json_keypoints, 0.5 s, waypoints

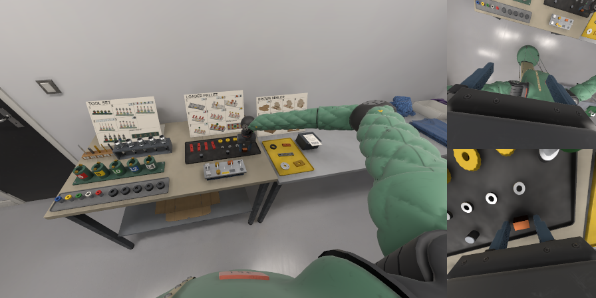R 810 -277 26, 0 0 -100, -8 -100 0, 49. L 420 262 870, 0 0 -100, 0 -100 0, 110. Base. Head -10 45. Camera 144 -14 740, 69 -12 -71, -17 -98 0
{"right": {"points": [809.9, -276.3, 145.7, 812.3, -242.3, 25.5, 806.9, -311.2, 25.8]}, "left": {"points": [420.2, 262.3, 989.8, 420.2, 196.8, 870.1, 420.2, 326.8, 869.6]}, "base": [0.0, 0.0, 0.000], "head": [-0.175, 0.784]}

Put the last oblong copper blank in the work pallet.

{"right": {"points": [809.3, -277.6, 144.9, 809.9, -265.6, 25.0, 808.1, -288.6, 24.9]}, "left": {"points": [419.5, 262.4, 990.0, 419.6, 196.9, 870.2, 419.5, 326.9, 869.7]}}
